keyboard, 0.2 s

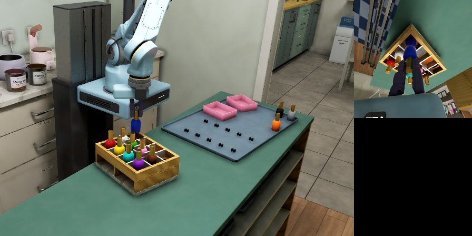R -83 483 1096, 0 100 0, 98 0 21, 14. Base. Camera 1524, 3 41 91, 100 -7 0

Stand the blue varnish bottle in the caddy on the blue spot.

> f12 w2 x14
